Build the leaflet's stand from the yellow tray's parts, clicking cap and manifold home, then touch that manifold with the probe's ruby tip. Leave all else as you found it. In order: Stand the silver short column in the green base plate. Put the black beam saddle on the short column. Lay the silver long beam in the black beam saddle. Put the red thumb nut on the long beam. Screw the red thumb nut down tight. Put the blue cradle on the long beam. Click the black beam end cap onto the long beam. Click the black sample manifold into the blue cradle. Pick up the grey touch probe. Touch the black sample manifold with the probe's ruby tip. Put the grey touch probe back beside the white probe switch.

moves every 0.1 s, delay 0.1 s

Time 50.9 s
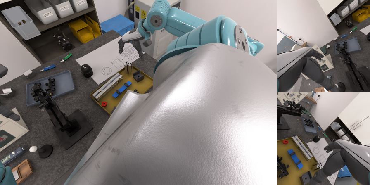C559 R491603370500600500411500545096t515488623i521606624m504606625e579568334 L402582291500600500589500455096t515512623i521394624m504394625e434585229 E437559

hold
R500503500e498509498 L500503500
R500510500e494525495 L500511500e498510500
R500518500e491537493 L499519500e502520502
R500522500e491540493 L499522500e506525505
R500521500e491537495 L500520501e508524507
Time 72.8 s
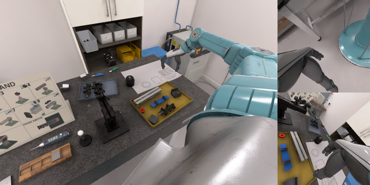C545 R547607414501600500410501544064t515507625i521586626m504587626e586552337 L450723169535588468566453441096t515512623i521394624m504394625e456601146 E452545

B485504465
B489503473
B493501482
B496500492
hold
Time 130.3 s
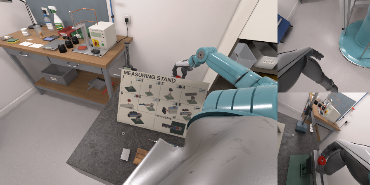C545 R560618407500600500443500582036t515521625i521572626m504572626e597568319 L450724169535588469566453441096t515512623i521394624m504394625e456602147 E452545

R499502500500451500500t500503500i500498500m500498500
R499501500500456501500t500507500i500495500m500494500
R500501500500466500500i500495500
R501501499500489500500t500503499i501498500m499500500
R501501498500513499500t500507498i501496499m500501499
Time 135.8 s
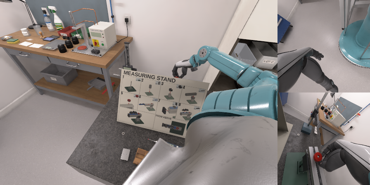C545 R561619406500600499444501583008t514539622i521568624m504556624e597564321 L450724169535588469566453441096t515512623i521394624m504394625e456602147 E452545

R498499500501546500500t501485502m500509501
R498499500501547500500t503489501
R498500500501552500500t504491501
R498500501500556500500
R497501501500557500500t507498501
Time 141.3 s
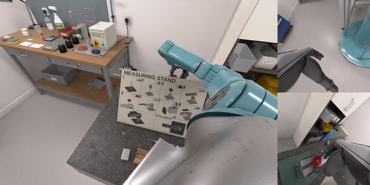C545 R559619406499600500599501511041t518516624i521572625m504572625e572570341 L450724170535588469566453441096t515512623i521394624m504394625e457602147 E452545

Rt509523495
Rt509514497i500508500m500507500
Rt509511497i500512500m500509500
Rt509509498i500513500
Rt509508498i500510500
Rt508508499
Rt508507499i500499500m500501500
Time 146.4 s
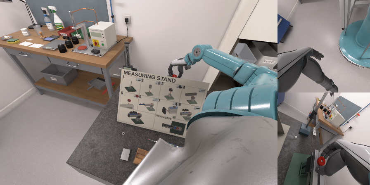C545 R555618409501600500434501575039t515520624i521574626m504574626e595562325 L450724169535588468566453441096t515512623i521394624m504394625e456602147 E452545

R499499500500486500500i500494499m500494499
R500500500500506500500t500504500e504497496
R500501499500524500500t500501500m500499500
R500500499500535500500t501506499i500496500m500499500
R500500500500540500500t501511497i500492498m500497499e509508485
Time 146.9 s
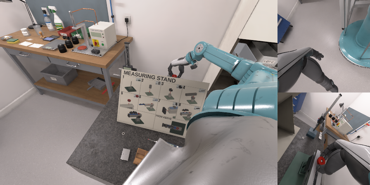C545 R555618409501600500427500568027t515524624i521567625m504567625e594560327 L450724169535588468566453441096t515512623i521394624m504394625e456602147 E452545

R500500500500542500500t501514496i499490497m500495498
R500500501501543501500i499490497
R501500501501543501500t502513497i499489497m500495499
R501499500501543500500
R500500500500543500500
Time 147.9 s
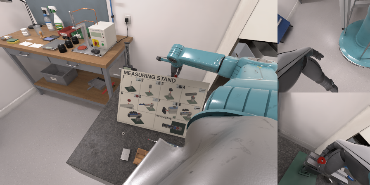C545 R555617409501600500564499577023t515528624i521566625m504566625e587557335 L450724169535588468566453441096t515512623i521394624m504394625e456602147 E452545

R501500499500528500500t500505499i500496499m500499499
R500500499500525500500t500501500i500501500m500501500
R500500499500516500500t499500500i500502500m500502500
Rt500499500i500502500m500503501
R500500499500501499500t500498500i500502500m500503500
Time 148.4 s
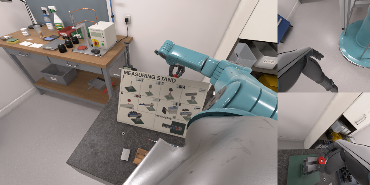C545 R555617409500600501592500540026t515526624i522567625m504566625e576565340 L450723169535588468566453441096t515512623i521394624m504394625e456602146 E452545

R500500500t500497500i500504500m500504500
Rt500494500i499506500m500506500
Rt500496500
Ri500502500
hold
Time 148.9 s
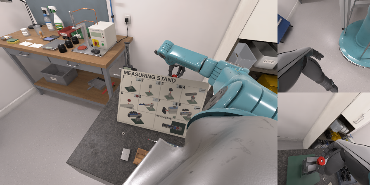C545 R555617409501600501592499539037t515521624i521573625m504573625e576566340 L450724169535588468566453441096t515512623i521394624m504394625e456602147 E452545

R500500500500493501500
R500500500500484500500
R501499500500477500500e522468496
R500499500500473500500e521441501
R498500500500471500500e509419506
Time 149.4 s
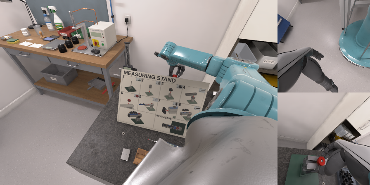C545 R555617409501600501583499557038t515520624i522574626m504574625e581560339 L450724169535588468566453441096t515512623i521394624m504394625e456602147 E452545

R497501500499467500500
R500500500499462500500
R501499499499459501500
R502499499499458501500
R501499500499458500500
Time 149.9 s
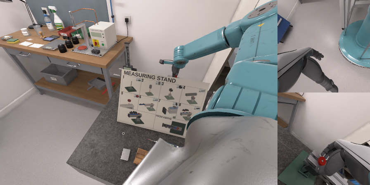C545 R555618409501600501532499595038t515520624i522574626m504574625e581524340 L450724169535588468566453441096t515512623i521394624m504394625e456602147 E452545

R500500501500457500500
R500500501500457501500
R500499501500457501500
R498499500500458500500e483504512
R497500500499458500500t500501500i499498500m500498500
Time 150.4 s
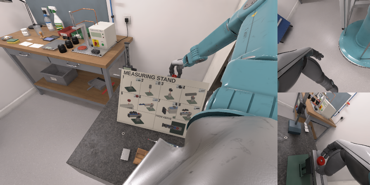C545 R555617409501600501455500589038t515520624i522574626m504574625e575516342 L450724169535588468566453441096t515512623i521394624m504394625e456602147 E452545

R499501499499463501500t500505500i499495500m500495500
R501501499499471501500i500495500m500495500
R500500499499490500500i500494500m500495500
R499499499500510500500t500504500m500496500
R498499500500527501500t500501500m500499500
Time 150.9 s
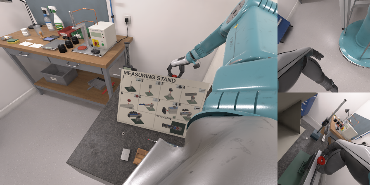C545 R555618409501600501415501552030t515524624i521569626m504569625e572523345 L450724169535588468566453441096t515512623i521394624m504394625e456602147 E452545

R500499500500538501500t501508499i500495499m500498499
R500500500500543500500t502514496i500492497m500497498
R500500500500545500500t502516496i500491497m501496498
R500500500500545500500t502516496i499490497m501495499
R500500500500544500500
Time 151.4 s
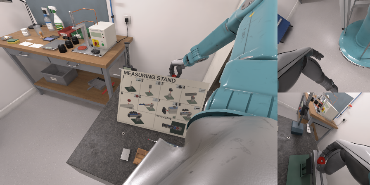C545 R555618409500600500465500594024t514526624i522565625m504565624e576516341 L450724169535588468566453441096t515512623i521394624m504394625e456602147 E452545

R500500500500544500500m500496499
R500500500501544500500
R500500500501544499500t503513497i499491498
R499499501500543499500t503512497i499492498m500497499
R501499501500543500500t504511497
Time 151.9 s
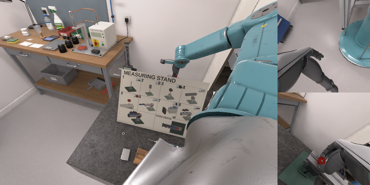C545 R555618409500600501544499590023t513527624i521566625m504565625e583528340 L450724169535588468566453441096t515512623i521394624m504394625e456602147 E452545

R503499500501542500500t504509498i500493498e491580500
R502500499500538500500t502505499i500497499m500498499
R500500500500530499500t498501500i500501500m500501500
R500500499t498500500m500502500
R500500499500495499500t499499500i500502500m500502500
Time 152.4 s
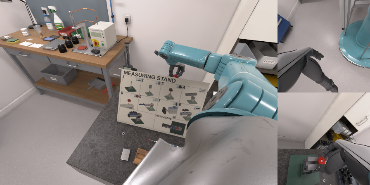C545 R555617409500600500592500540025t514526624i521566625m504566625e577561341 L450724169535588468566453441096t515512623i521394624m504394625e456602147 E452545

R501500499500477500500t500498500i500502500m500503500
R502500500500464500500t500497500i500503500m500503500
R499500501500457500500t501494500i500506500m500506500e514416500
R496500500499455500500
R498500498499455500500
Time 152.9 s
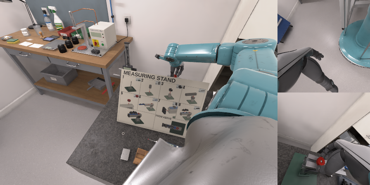C545 R555618410501600501567498574033t513522624i521571625m504570625e584542340 L450724169535588468566453441096t515512623i521394624m504394625e456602147 E452545

R500500498499455500500t501500500
R501499499499455501500
R501499500499456501500
R501500500499456500500
R500500501500456500500
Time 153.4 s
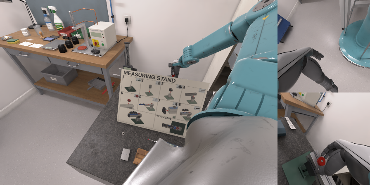C545 R555617409501600500492500600039t515520624i521574625m504573625e581519339 L450724169535588469566453441096t515512623i521394624m504394625e456602147 E452545

R499499501500456500500e477499514
R498500500500456501500
R500501498499460501500t500505500i500495500m500496501
R500501498499468500500
R500500499499479500500t500505500i500495500m500496500
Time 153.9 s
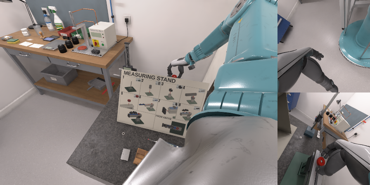C545 R555618409501600501423500564038t515520624i521573625m504573625e572521345 L450724169535588468566453441096t515512623i521394624m504394625e456602147 E452545

Rt500504500i500495500m500495500
Rt500501500i500499500m500499500
Rt500506499i500497499m500498499
Rt501510497i500495498m500498498
R499500500500500500500t500505498i500497499m500499499
Rt500506499i500496499m500498500
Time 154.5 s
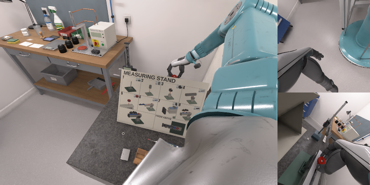C545 R555618409501600500413501549025t515527624i521567625m504567624e571524346 L450724169535588468566453441096t515512623i521394624m504394625e456602147 E452545

R498499501t500507499i499495499
hold
Rt501509498
Rt501511497i500495499m500498499
Rt501513497i500494499
R499499501500501500500t501515496i500492498m500497499
R499499501500509500500t501515496
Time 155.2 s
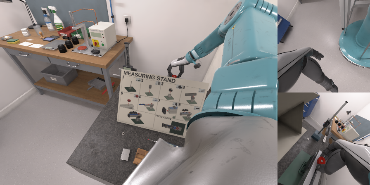C545 R555618409501600500413501549024t515526624i521566625m504565624e571524346 L450724169535588468566453441096t515512623i521394624m504394625e456602147 E452545

R499499501501518500500t501516496i500491498m501496499
R499499501501527500500
R499499501500535500500i499492498
R499499501500539500500t502515496m500497499
R500499501501539500500t503514496i499494498m500498499
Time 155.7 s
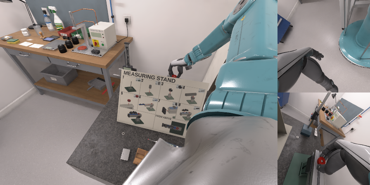C545 R555618409501600500442500581023t514526624i522565625m504565624e573518344 L450724170535588468566453441096t515512623i521394624m504394625e456602147 E452545

R500499500501539500500t503513497i499495498
R500499500500539500500t503512498m500498500
R499499500500539500500t503513497
R499499500500539500500t503514497i500492498m500497499
R499499500501539500500t503513497
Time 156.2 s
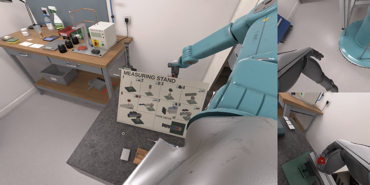C545 R555618409501600500509500600024t514527624i521566625m504566625e582521339 L450724169535588468566453441096t515512623i521394624m504394625e456602147 E452545

R500499500501538500500t502509498i500495499m500497499
R500499500500532500500t501503500i499498500m500499500
R500499500500522500500t500499500i499500500m500501500
R499499500500504500500t500498500i499501500m500501500
R499500500500486500500t500498500i500502500m500502500
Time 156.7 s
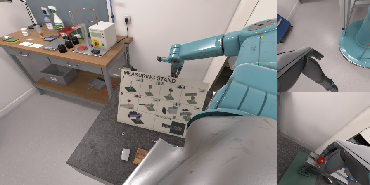C545 R554618409500600500558500581026t514526625i521567625m504567625e584535340 L450724169535588468566453441096t515512623i521394624m504394625e456602147 E452545

R500500500500472500500t500497500i500503500m500502500
R500500499500463500500t500495500i500506500m500507500
R501499499500460500500i500504500m500506500
R501500499499459500500t501497500i500503500
R500500500499459500500
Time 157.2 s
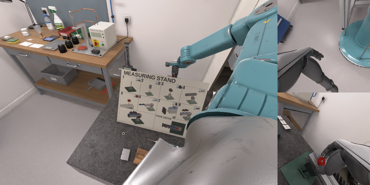C545 R555618409501600500504500600037t514521624i521573625m504574625e583522339 L450724169535588468566453441096t515512623i521394624m504394625e456602147 E452545

R500500501500460500500i500501500
R499499502501460501500e469490515
R497499501500459501500
R498500499499459500500
R499500499499460500500t500503500i500497500m500497500
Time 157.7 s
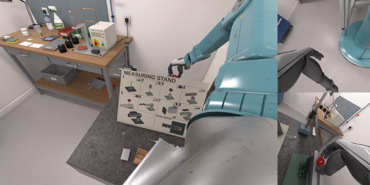C545 R555617410502600501434500576039t515520624i521574626m504574625e571516344 L450724169535588468566453441096t515512623i521394624m504394625e456602147 E452545

R500501498499467501500t500505500i500495500m500495500
R501501499499477501500t500505500i500495500m500495500
R500500499499496500500t499500500i500495500m500495500
R499500500500514500500t500501500i500499500m501500500
R498499501501529500500t500506499i500497499m500499499
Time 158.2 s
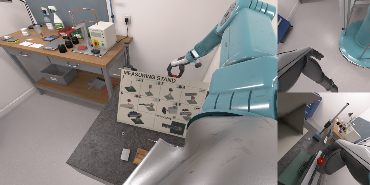C545 R555617409501600500412501547030t515523625i521568626m504568625e569524347 L450724169535588468566453441096t515512623i521394624m504394625e456602147 E452545

R500499500500537500500t501513497i500494498m500498499
R500499500500540501500t502517496i500492498m500496499
R500500500501541500500i500493498m500497499
R500500500500542500500t503515496i499491498m500496499
R499500500500541500500
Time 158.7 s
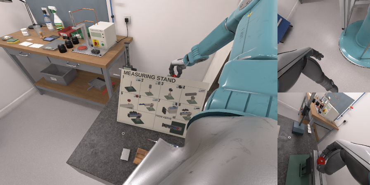C545 R555617409501600501461500592024t514526624i521566625m504566624e574516342 L450724169535588469566453441096t515512623i521394624m504394625e456602147 E452545

R499500500500541500500i499490498
R499499500500541500500
R499499500501541500500i500489497
R499500500501540500500t503510498i500492498
R499500500500534500500t501504499i500497499m500499499
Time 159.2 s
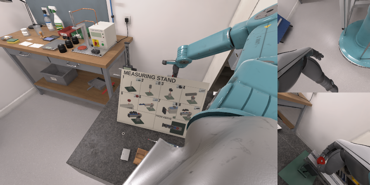C545 R555617409501600500534499594024t513527624i521566625m504565624e584526338 L450724169535588468566453441096t515512623i521394624m504394625e456602147 E452545

R499499500500526500500t500499500i499501500m500501500
R499499500500514500500t500499500i499502500
R499500500500505500500t501498500i500502500m500502500
Rt501498500i500502500m500502500
Rt501495500i500505500m500505500
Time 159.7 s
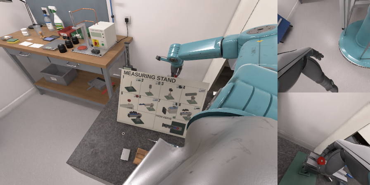C545 R555617409501600500562499579028t513525624i521569626m504567625e584538340 L450724169535588468566453441096t515512623i521394624m504394625e456602147 E452545

R500500500t501496500i500505500m500506500
Rm500504501
Rt501498501
R501500500
R502500501
R502500502500495500500
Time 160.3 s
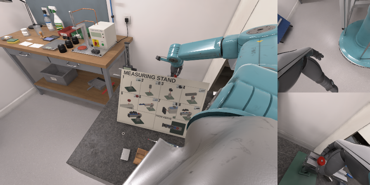C545 R555617409501600500562499579039t514520624i521574626m504573625e584538340 L450724169535588468566453441096t515512623i521394624m504394625e456602147 E452545

R501500501500485500500m500501500
R500500500500474500500e498466498
R500500499500465500500
R500500499500459500500
R500500499499457500500
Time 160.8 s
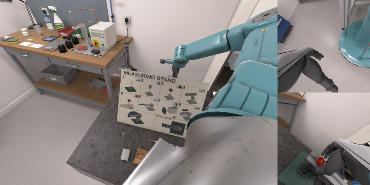C545 R555618410501600501531499595039t515520625i521574626m504574626e584527339 L450724169535588468566453441096t515512623i521394624m504394625e456602147 E452545

R500500500499459501500
R501499501500465501500
R500499502501469501500
R498499502500466501500e465492517
R497500500499461500500
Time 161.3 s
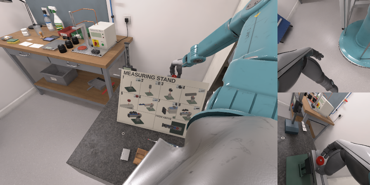C545 R556618409501600501468500595039t515520625i521574626m504574626e575516341 L450724169535588468566453441096t515512623i521394624m504394625e456602147 E452545

R498501499499458500500
R499501499499457501500t501502500i500499500m500499500
R500501498499462501500t501507500i500495500m500495500
R501500499499470500500e492526509
R500500499499486500500t500506500i500494500m500495500
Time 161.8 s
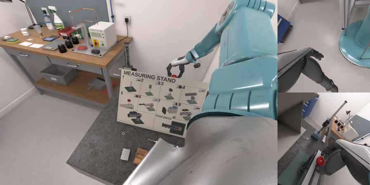C545 R555617410501600501413500549038t515521625i521574626m504574625e568525348 L450724169535588468566453441096t515512623i521394624m504394625e456602147 E452545

R499500499500506500500t500502500i500499500m500499500
R499499500501523501500t500506498i500497499m500499499
R499499501501534501500t501511497i500494498m500498499
R499499500500539500500t501515496i500492498m501496499
R499499500500540500500t502515496i500493498
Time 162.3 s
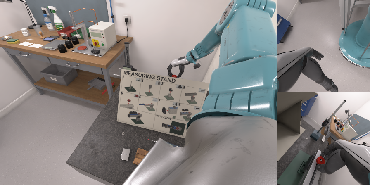C545 R555618410500600501414500551027t515526625i521568625m504569625e568522347 L450724169535588468566453441096t515512623i521394624m504394625e456602147 E452545

R499499500500539500500t504516496i499492498m500496499
R500499500500538500500i499492498
R500499500500537500500e535511483
R498499500500538500500
R498499501501539500500t504514496
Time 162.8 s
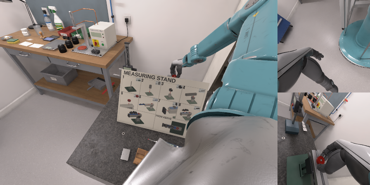C545 R556618409501600500474500597023t513528624i521567625m504564624e579517340 L450724169535588468566453441096t515512623i521394624m504394625e456602147 E452545

R498499501501540500500m501500500e506522502
R498499502501540500500t504513497i500492498
R498499502501541500500t504512497i500493498
R499499502501538500500t503508498i500496499
R499499502500531500500t501501500i500499500
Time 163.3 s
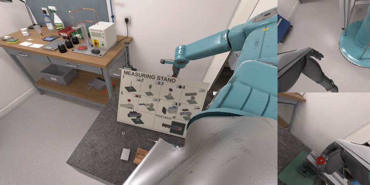C545 R555618409501600500545499589023t512527624i521567625m505565624e584531340 L450724170535588469566453441096t515512623i521394624m504394625e456602147 E452545

R499499502500519500500t501500500i500501500m499500500
R499499502501500500500t501499500i500502500m499501500
R500499501501482500500t502499500i500503500m500502500
R500500500500469500500t502498500i500503500m500503500
R500500500499463500500t502495500i500505500m500506500
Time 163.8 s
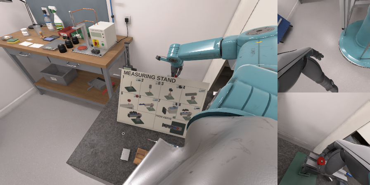C545 R555617409501600501563499577027t512525624i521568625m504566624e584537340 L450724169535588468566453441096t515512623i521394624m504394625e456602147 E452545

R501500500499460500500t502494500m500506501
R501500500499460500500t501496500m500505501
R500500500500460501500t501499500
R501500500500461501500
R501499501500464501500
